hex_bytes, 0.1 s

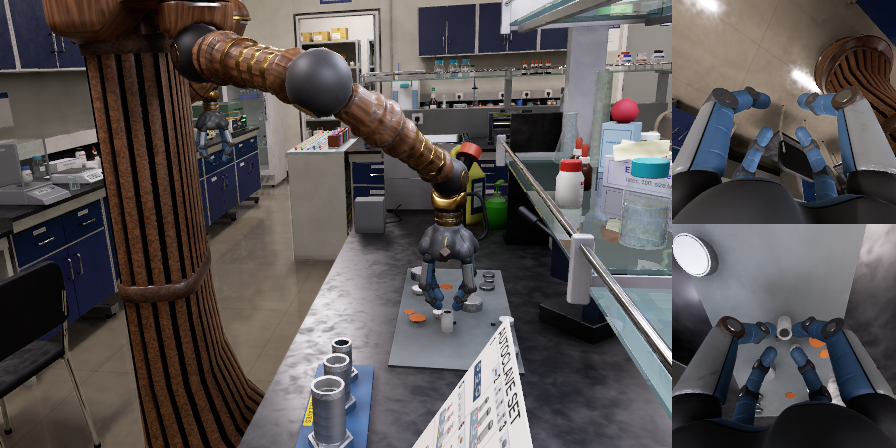R 232 523 1170, 0 100 0, -51 0 86, 38, tips 0 -29 179, 29 0 179, 0 29 179, -29 -1 179. L -482 323 2150, 0 100 0, 92 0 -38, 60, tips 0 40 179, 39 0 178, 0 -39 178, -39 0 178. Base. Camera 606, -1 27 96, 100 4 0

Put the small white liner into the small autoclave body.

8077FE800800800800CE4800800800800800800800800800800800800800800800800800800B22800800800800800800800800800800800800800800800
